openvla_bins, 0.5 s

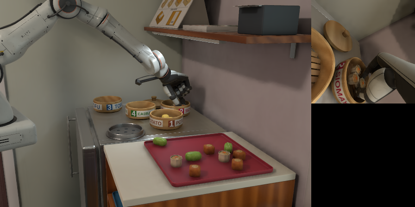R 126 9 1500, 45 87 22, 29 -37 88, 16, tips 22 39 177, 22 91 178, 10 63 92, -14 60 81, -31 59 74. Base. Camera 440, 0 -97 -26

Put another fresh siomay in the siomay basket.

127 129 128 128 128 128 45 128 124 128 128 133 128 128 128 130 128 127 131 128 126 132 128 128 128
